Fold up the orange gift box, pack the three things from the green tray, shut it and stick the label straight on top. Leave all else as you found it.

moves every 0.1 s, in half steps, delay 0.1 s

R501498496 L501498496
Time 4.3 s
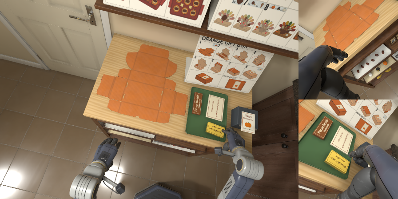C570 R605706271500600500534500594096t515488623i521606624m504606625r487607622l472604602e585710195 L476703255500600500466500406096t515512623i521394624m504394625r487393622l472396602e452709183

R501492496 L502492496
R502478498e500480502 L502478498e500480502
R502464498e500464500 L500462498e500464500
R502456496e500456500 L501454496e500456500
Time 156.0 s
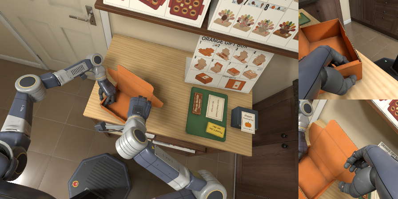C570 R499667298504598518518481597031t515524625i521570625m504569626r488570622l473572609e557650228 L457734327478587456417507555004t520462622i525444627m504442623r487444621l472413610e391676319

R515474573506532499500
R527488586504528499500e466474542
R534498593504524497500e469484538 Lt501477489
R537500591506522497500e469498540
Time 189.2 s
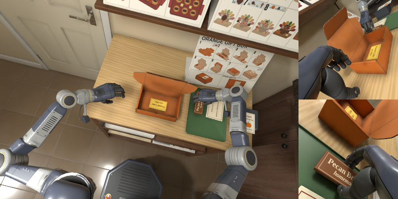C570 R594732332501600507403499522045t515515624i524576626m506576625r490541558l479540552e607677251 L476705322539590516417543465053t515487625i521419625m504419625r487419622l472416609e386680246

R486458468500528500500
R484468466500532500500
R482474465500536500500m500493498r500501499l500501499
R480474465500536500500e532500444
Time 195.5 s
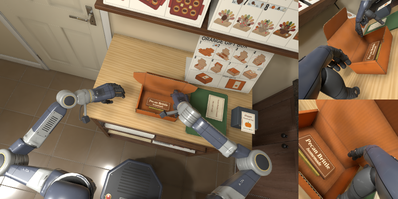C570 R554715320509600503487498599096t515488623i524606624m506606626r490540566l478539560e616669244 L476704322539590517417543465053t515487625i521419625m504419625r487419622l472416609e386680246

R578496478500464500500e542496423
R579498478500464498500e531502429
R579500480500464498500e525506435
R576504486500464498500e514510451
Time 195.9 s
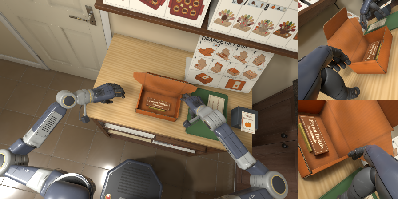C570 R571715315509599507460497592096t515488623i524606624m506606626r490540566l478539560e625669226 L476704322539590517417543465053t515487625i521419625m504419625r487419622l472416609e386680246

R575506494500464498500e506518467
R572512501500464498500e500522484
R569518509502464498500e494526503
R567522515500462498500e490522517
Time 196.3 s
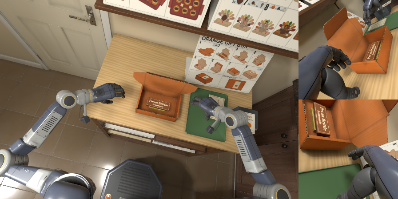C570 R588716314508599509437498577096t515488623i524606624m506606626r490540566l478539560e627673218 L476704322539590517417543465053t515487625i521419625m504419625r487419622l472416609e386680246

R564522518501462496500e488510533
R564524520502464496500
R566524521502464498500
R566524521500464498500
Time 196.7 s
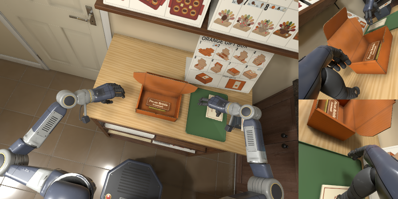C570 R603722319506599512418498557096t515488623i524606624m506606626r490540566l478539560e625676224 L476705322539590517417543465053t515487625i521419625m504419625r487419622l472416609e386680246

R564524520501464496500
R554520517502470496500
R545516514502476496500
R533510508500482498500
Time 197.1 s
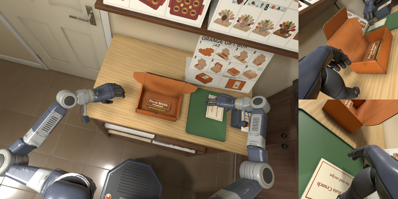C570 R616727324503599515406498533096t515488623i524606624m506606626r490540566l478539560e618675238 L476705322539591517417543465053t515487625i521419625m504419625r487419622l472416609e386680246

R516502502
hold
hold
hold
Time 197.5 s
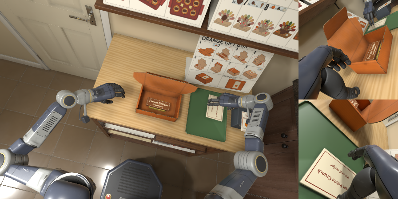C570 R620729325502599515403499525096t515488623i524606624m506606626r490540566l478539560e613672246 L476705322539590517417543465053t515487625i521419625m504419625r487419622l472416609e386680246

R501500496
R499500496
R497500496
hold
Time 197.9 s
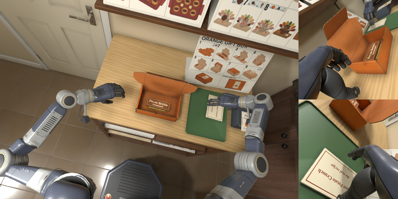C570 R620729325503599515403499525096t515488623i524606624m506606626r490540566l478539560e613672246 L476705322539590517417543465053t515487625i521419625m504419625r487419622l472416609e386680246

hold
R498516498
R496532498
R496532498
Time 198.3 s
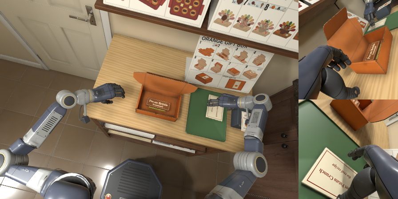C570 R620731325503599515403499526096t515488623i524606624m506606626r490540566l478539560e613673246 L476704322539590517417543465053t515487625i521419625m504419625r487419622l472416609e386680246

R498526498
R496524498
R497520496
R499512496
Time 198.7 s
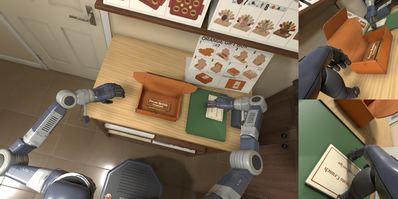C570 R620738325503599515403499526096t515488623i524606624m506606626r490540566l478539560e611676248 L476705322539590517417543465053t515487625i521419625m504419625r487419622l472416609e386680246

hold
hold
hold
Rt500510502i500496501m500495500
R498500498
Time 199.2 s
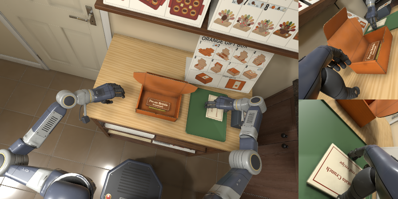C570 R620739325503599515403499526096t515488623i523605624m506606625r490540566l478539560e610676248 L476704322539590517417543465053t515487625i521419625m504419625r487419622l472416609e386680246

Rt500507501i500493501m500495500
Rt500505501i500496501m500499500
Rt500510503i500495502m500496501r500500498l501500499
Rt500516503i500493502m500494501r500500497l501500497
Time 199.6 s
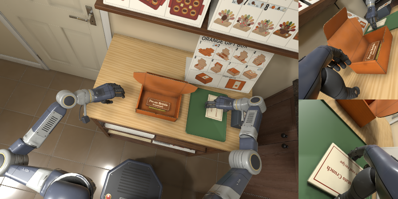C570 R620739325503599515403499526096t515491623i524604625m506604625r490540566l478539560e610676248 L476705322539590517417543465053t515487625i521419625m504419625r487419622l472416609e386680246

Rt501517503i500491502m500493501r500500497
Rr500500497l501500497
Rr500500497
Rr500500497l501501498
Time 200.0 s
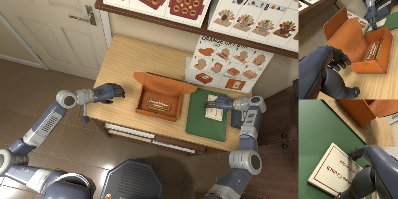C570 R620738325503599515403499526096t515493624i524603625m506603625r490540562l479539556e610676248 L476704322539590517417543465053t515487625i521419625m504419625r487419622l472416609e386680246

Rr500500497l500500498
R498488498
R498468498r500501497l500500498
R491454495500504500500e526484471
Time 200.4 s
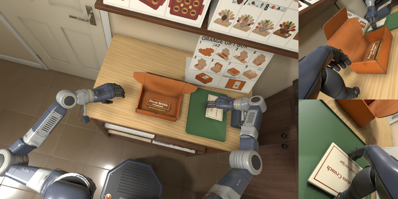C570 R620737325503599515403499526096t515493624i524603625m506603625r490540559l479539554e611676248 L476705322539590517417543465053t515487625i521419625m504419625r487419622l472416609e386680246

R476454487500514500500e543496445
R462460481500520500500r499501499l500501499
R450464477500526500500
R439468476500532500500
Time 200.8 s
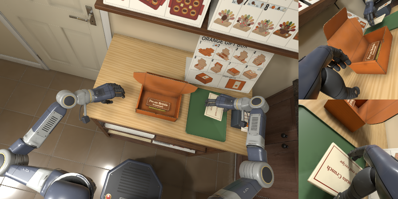C570 R614728323505599514407500537096t515493624i524603625m506603625r490541557l479540552e619675237 L476704322539590517417543465053t515487625i521419625m504419625r487419622l472416609e386680246

R433470475502536500500i499491502r500501499l500501499
R429470475502538500500e521496446
R429468475500538502500e517484462
R429468475500536502500e516474470
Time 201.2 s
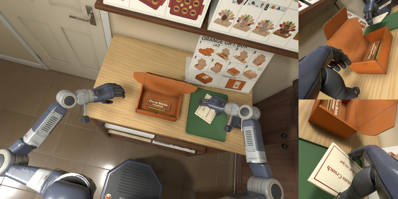C570 R599721318510599512421500561096t515493624i524603625m506603625r490542556l478541551e625676223 L476704322539590517417543465053t515487625i521419625m504419625r487419622l472416609e386680246

R428474479500536500500
R427478485500538502500
R424484494500538502500
R421490504500538500500
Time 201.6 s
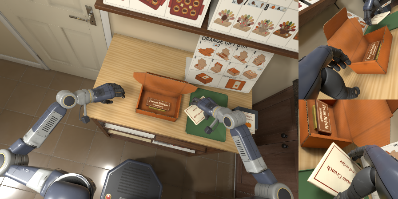C570 R584716314513599509441500581096t515493624i524603625m506603625r490542556l478541551e628670219 L476704322539590517417543465053t515487625i521419625m504419625r487419622l472416609e386680246

R418494512500538500500
R415498517500538502500e470482577
R415500521500538502500e456488589
R417500521500538500500e448498590
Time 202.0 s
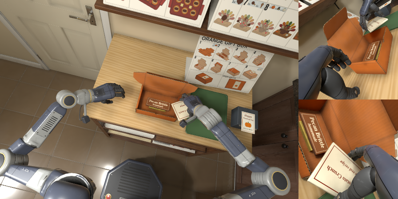C570 R565715317515599505467500594096t515493624i523603625m506603625r490542556l478541551e624665232 L476704322539591517417543465053t515487625i521419625m504419625r487419622l472416609e386680246

R417502521500540500500e436500592
R417500521502540500500e424500591
R417500519502538500500e416500584
R417502519500536500500e409498577
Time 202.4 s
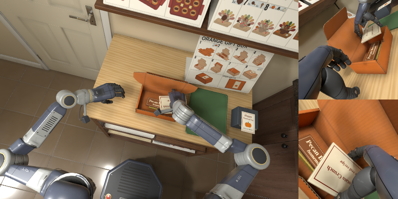C570 R546716322516599501496500600096t515493624i524603625m506603625r490542556l478541551e610664252 L476705322539591517417543465053t515487625i521419625m504419625r487419622l472416609e386680246

R425502518500534500500e407498567
R435500516500530500500e415500551
R463498507500518500500
hold
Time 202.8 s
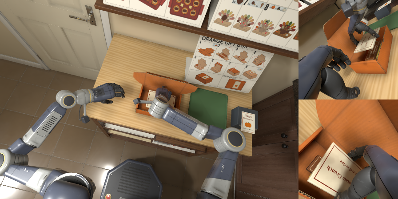C570 R530716326515599496520500598096t515493624i524603625m506603625r490542556l478541551e590664266 L476705322539590517417543465053t515487625i521419625m504419625r487419622l472416609e386680246

R502498496
hold
R502502498
R501520504502500500500
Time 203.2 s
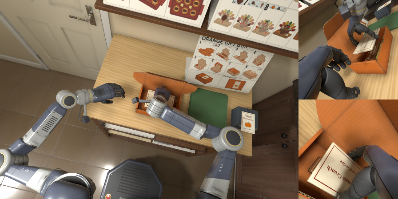C570 R530716326515599496521500598096t515493624i524603625m506603625r490542556l478541551e588664267 L476704322539590517417543465053t515487625i521419625m504419625r487419622l472416609e386680246

R505540509502500498500
R505552505
R502554500e496524498
R502542498e498516498
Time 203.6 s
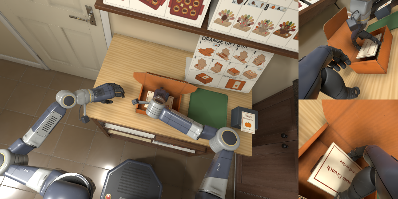C570 R531726328516599497521500598096t515493624i524603625m506603625r490542556l478541551e588668267 L476705322539590517417543465053t515487625i521419625m504419625r487419622l472416609e386680246

R502526496
R501512496
Rt500515502r500501500
hold
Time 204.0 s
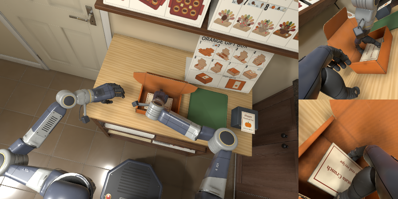C570 R531731328516599497521499598096t515493624i523603625m506603625r490542556l478541551e587671266 L476705322539590517417543465053t515487625i521419625m504419625r487419622l472416609e386680246

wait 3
R502498498
hold
hold
Rt500512502i500493502m500495501
Rt500505501i500497501m500498500
Rt500499500i500501500m500501500
Rt500498500i500502500m500502500
Rt500498499i500503499m500502500
Rt500497499i500503499
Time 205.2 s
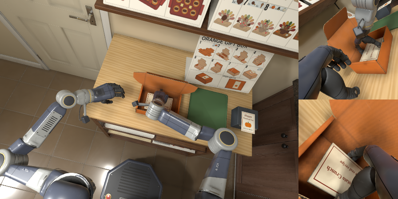C570 R531731328516599497521499598096t515490624i524605624m506605625r490543556l478541551e587671266 L476705322539590517417543465053t515487625i521419625m504419625r487419622l472416609e386680246

hold
hold
Ri500499500r500498504l501498503
Rr500499504l500498505
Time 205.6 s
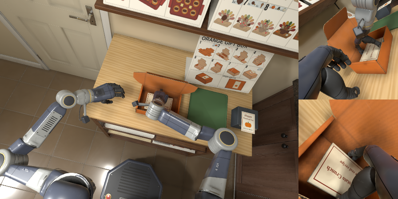C570 R531731328516599497521499598096t515487623i524608623m506606625r490543556l478541551e587671266 L476705322539590517417543465053t515487625i521419625m504419625r487419622l472416609e386680246

Rr500499507l500499503
Rr500499505l500500505
Rr500499505
Rr500500502l501500504
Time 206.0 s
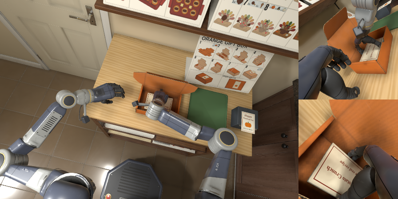C570 R531731328516599497521499598096t515487623i524606624m506606625r490541563l478539556e587671266 L476705322539590517417543465053t515487625i521419625m504419625r487419622l472416609e386680246

Rr500500501
Rr500500501
hold
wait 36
R500470498
